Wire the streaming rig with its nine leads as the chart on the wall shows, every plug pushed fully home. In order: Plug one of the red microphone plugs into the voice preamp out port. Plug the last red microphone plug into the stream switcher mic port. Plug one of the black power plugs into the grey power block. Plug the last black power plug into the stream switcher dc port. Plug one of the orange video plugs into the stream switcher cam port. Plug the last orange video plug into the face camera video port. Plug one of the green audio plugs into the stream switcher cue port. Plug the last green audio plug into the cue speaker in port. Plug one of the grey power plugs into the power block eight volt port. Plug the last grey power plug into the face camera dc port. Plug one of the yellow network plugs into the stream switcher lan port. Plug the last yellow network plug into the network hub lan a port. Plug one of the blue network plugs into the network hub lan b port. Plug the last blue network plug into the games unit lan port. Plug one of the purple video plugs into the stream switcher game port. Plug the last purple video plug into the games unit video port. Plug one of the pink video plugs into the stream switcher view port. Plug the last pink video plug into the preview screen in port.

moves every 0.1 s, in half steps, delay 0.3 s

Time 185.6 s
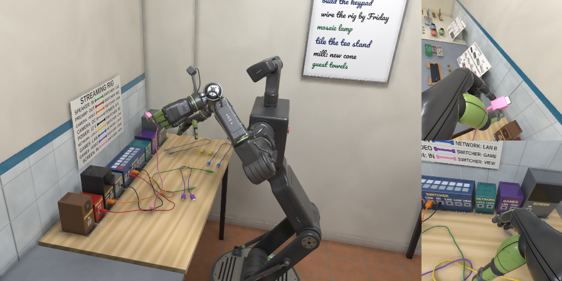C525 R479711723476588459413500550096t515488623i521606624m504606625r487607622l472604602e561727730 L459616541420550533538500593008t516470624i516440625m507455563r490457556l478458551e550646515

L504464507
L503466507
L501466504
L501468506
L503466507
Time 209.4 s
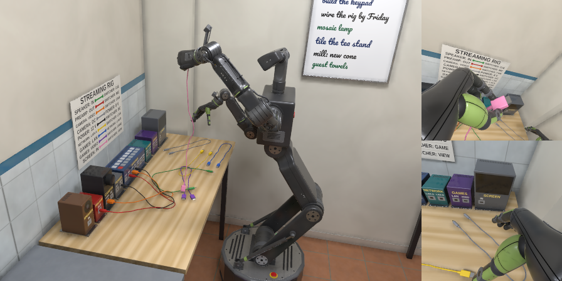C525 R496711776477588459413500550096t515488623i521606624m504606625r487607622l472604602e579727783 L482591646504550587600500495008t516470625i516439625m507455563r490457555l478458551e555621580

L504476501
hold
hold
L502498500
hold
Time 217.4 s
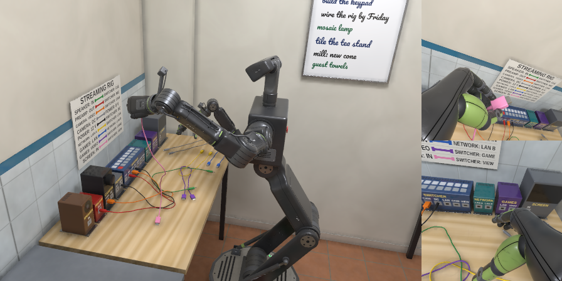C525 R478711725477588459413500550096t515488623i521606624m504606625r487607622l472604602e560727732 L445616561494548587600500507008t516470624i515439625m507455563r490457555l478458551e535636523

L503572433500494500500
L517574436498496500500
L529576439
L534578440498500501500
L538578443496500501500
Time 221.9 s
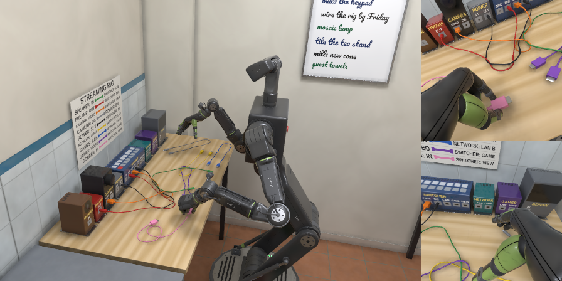C525 R478711725476588459413500550096t515488623i521606624m504606625r487607622l472604602e560727732 L489749595507594533598500479008t517470625i516440625m507455563r490457555l478458551e578715545

L501518504
L501516502
L501508502t500488497i501512496
hold
L502498500502498500500i502512496
hold
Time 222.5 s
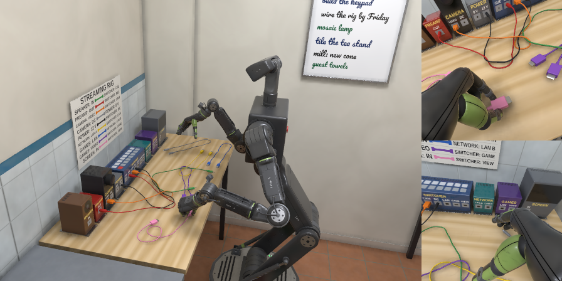C525 R478711725476588459413500550096t515488623i521606624m504606625r487607622l472604602e560727732 L489753596507594533598500479008t517470625i516440625m507455563r490457555l478458551e579716546

L502498500500500500500
hold
hold
hold
Lt501491498i501509497
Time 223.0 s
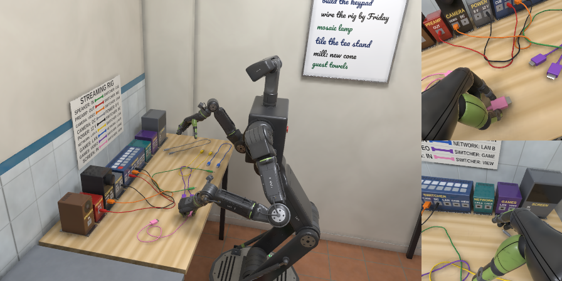C525 R478711725476588459413500550096t515488623i521606624m504606625r487607622l472604602e560727732 L489753596507594534598500479008t516471625i516440625m507455563r490457555l478458551e579716546

Lt500497499i500503499
Lt500501500i500499500
Lt500503500i500497500
Lt500505500i500495500
Lt500505500i500493500m500501505r500502504l500501504
Lt499502500m500501504r500501503l500501503
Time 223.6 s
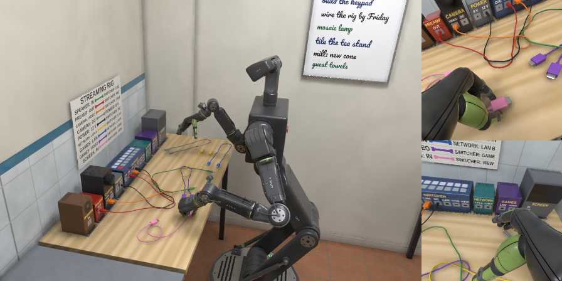C525 R478711725476588459413500550096t515488623i521606624m504606625r487607622l472604602e560727732 L489753596507594534598500479010t516472625i516438626m507455563r490457555l478458551e579716546

Lt499499500i499498500m500501508r500502507l501502506
L500496500m500500506r500501504l500500503
L500480500m500500503l500500503
L500462502m500500502r500500502l500500502
L500448502m500500502
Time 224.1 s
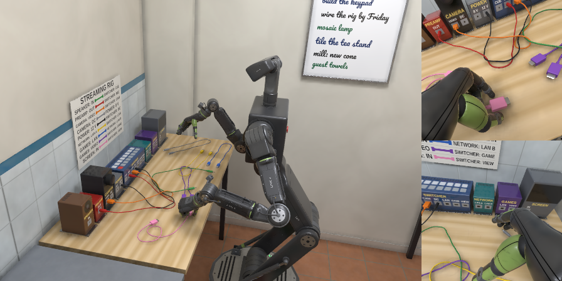C525 R478711725476588459413500550096t515488623i521606624m504606625r487607622l472604602e560727732 L489753596507594534598500479017t515476625i515431625m507457569r490459561l478460556e579716546

L502438500r500500502
L502430500m500500502r500500502l501500501
L500428500
L500438502
L501454502r500500501l500501501
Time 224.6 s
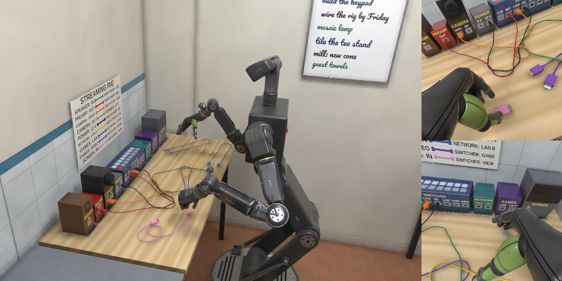C525 R478711725476588459413500550096t515488623i521606624m504606625r487607622l472604602e560727732 L489741596507594533598500479016t515475625i515432625m507457573r490460564l478460558e577714543

L502476500
hold
L500498500
hold
hold
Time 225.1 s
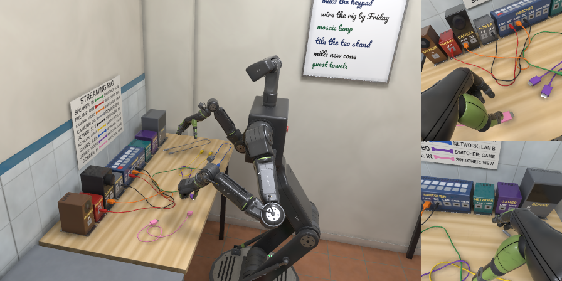C525 R478711725476588459413500550096t515488623i521606624m504606625r487607622l472604602e560727732 L489729596507594534598500479016t515475625i515432625m507457574r490460566l479461560e571712539

Lt500504500i500495501
Lt500515502i500482502
Lt500527500i500471500
Lt500531498i501470497
Lt500523496
hold
Li500497499
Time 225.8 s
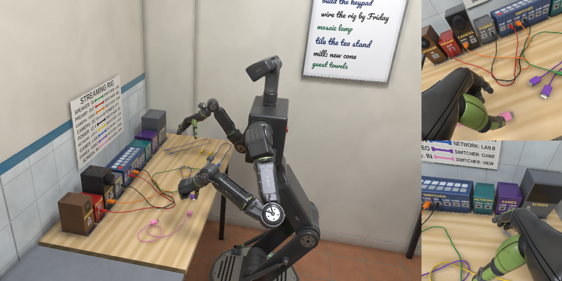C525 R478711725476588459413500550096t515488623i521606624m504606625r487607622l472604602e560727732 L489729596507594534598500479039t515489627i514414627m507457574r490460566l479461560e571712539

hold
hold
hold
hold
hold
hold
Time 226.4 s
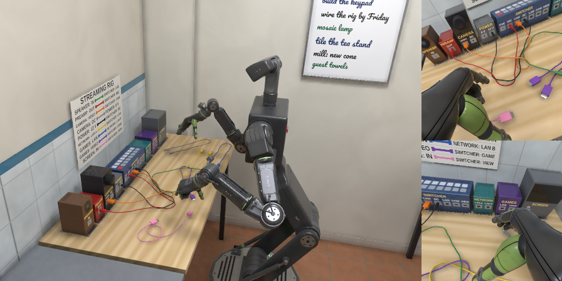C525 R478711725476588459413500550096t515488623i521606624m504606625r487607622l472604602e560727732 L489729596507594534598500479072t515512623i515394624m507457574r490460566l479461560e571712539

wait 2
L503498503t500498501i500501500
L505498513500506500500t500484501i499511502
L508500527502514500500t500482498i500515502
L510502543504524499500t500486496i500515496
L514504557504530499500t500490490i500511491
L516504563504534499500t501490485i501512482e460508503
L519504568505536497500t501488487i501511486
L519508570505536497500t501487492i501510492
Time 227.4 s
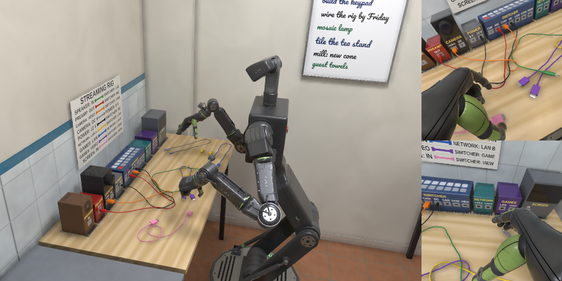C525 R478710725476588459413500550096t515488623i521606624m504606625r487607622l472604602e560727732 L491730603512593534594500467044t515494621i515412623m507457574r490460566l479461560e568711539

L519510570507536497500i501510499
L521514570507536496500t501496499i501505500
L521516570505536495500i500505500
L518518572505536497500t500501500i500502500
L519522570505536497500t500500501e454530549
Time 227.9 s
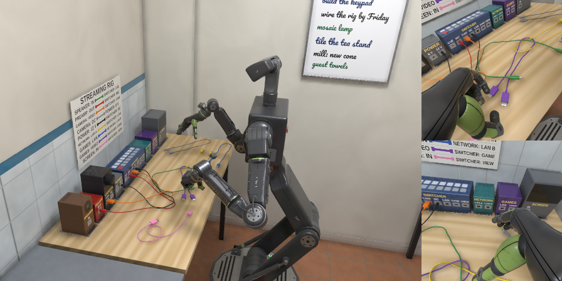C525 R478711725476588459413500550096t515488623i521606624m504606625r487607622l472604602e560727732 L496732621525591532578500438018t517477606i517430608m507457574r490460566l479461560e556714541

L520522566505534497500t499501500i500501500e459528552
L517518557503530497500t500495499i501505498m500500499r500500498l500499499e464522549
L512514544503522497500t500497499i500502499m499500500r499500500
L510510529502516499500t501492498i501506498m500500498r500500498l500499498
L507502514t500500501i499497501m500500501r500500501l500500501
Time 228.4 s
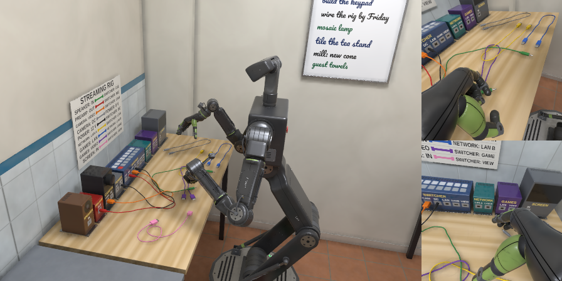C525 R478711725477588459413500550096t515488623i521606624m504606625r487607622l472604602e560727732 L501738639538589525554500416017t517477606i517433608m507457574r490460566l479461560e542720551

L503498505500502500500
L502498500t500503501
hold
B501500500
B508501500
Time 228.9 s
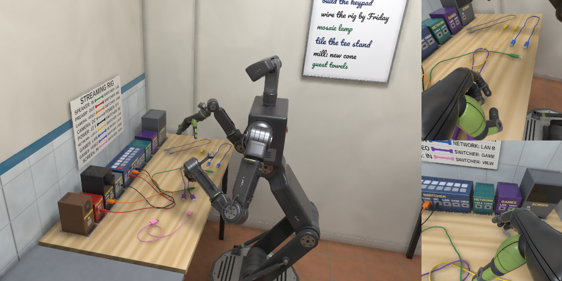C525 R478711725476588459413500550096t515488623i521606624m504606625r487607622l472604602e560727732 L503740644542588521545500411013t517473606i517433607m506457574r490460566l478461560e538723558

B519504499
B527505499
B525505499
B514502500
hold
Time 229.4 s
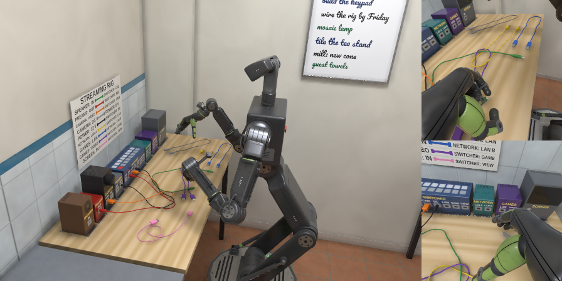C525 R474710725476588459413500550096t515488623i521606624m504606625r487607622l472604602e557727732 L499740645541589521545500411014t517474606i517433608m506457574r490460566l478461560e534723558

hold
hold
hold
hold
hold
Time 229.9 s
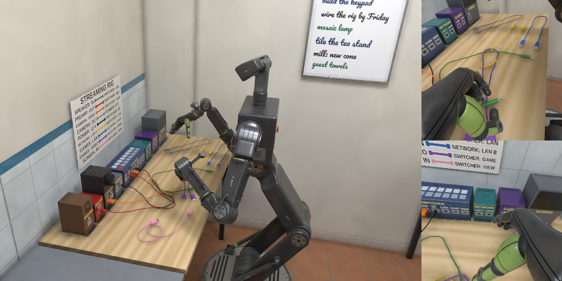C525 R469710726476588459413500550096t515488623i521606624m504606625r487607622l472604602e550727733 L493740645542588521545500411014t517474606i517432608m506457574r490460566l478461560e528723558

hold
hold
hold
L499510506
L495524513t500496499i500503499m500500499r500500499l501500499
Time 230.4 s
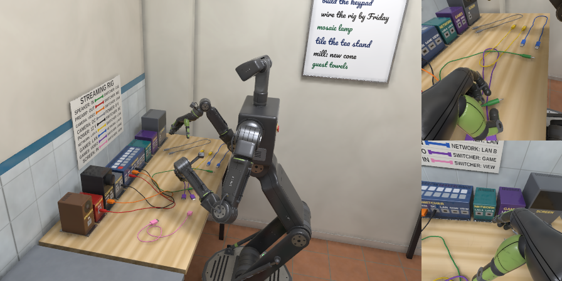C525 R467711726477588459413500550096t515488623i521606624m504606625r487607622l472604602e550727733 L492740645542588521545500411014t517474606i517432608m506457574r490460566l478461560e527723558

L493534521500498500500t500499500i500501500m500499500r499500500l501500500
L493538523t501495498i501505498m500500499r500500499l500500499
L494540519t500501501i500500501m500500501r500500501l500501500
L494538517
L495534513
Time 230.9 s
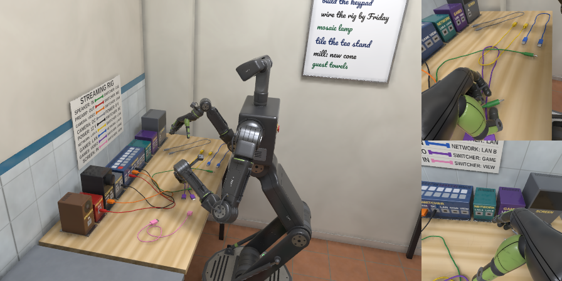C525 R467711726476588459413500550096t515488623i521606624m504606625r487607622l472604602e550727733 L491746648542588521546500411011t517472606i517434607m507457574r490460566l479461559e528724560

L498530510500498500500t500501500i500499500
L499526504l500499500
L502522500
L502512499
hold
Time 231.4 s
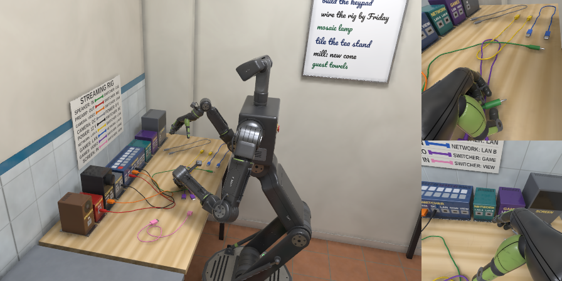C525 R467711726476588459413500550096t515488623i521606624m504606625r487607622l472604602e550727733 L490756652542588521546499411012t517472606i518434608m507457575r490460566l479462559e529726565

hold
hold
L502502499500500500500t500495500i500505500
hold
hold
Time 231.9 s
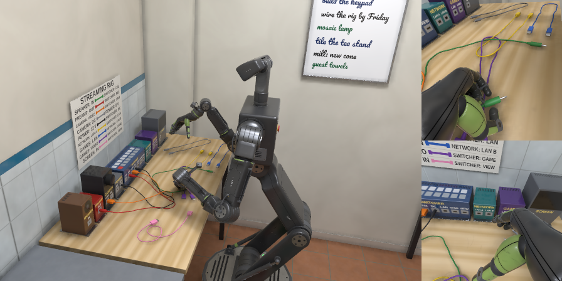C525 R468711726476588459413500550096t515488623i521606624m504606625r487607622l472604602e550727733 L489758652542588522546500411012t517472606i518434608m507457574r490460566l478461559e529727565

Li501505500
Lt500503500i501505500
Li501505500
Li501506499
Li500506499
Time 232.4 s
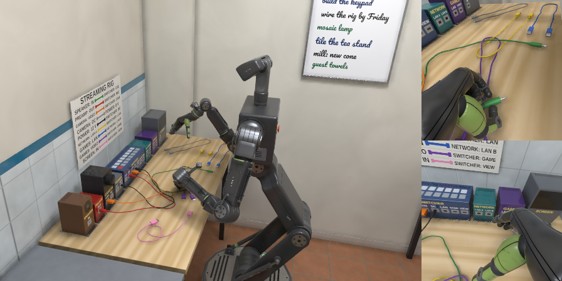C525 R468711726476588459413500550096t515488623i521606624m504606625r487607622l472604602e550727733 L489758652541588522546500411006t518468606i518438608m507457575r490460566l478461559e529727565

Li500506499
Li500505500
Lt500497499i500503498m500500499r500500499
Lt501489496i502509494m500500497r500500497l501500498
Lt501483493i503515490
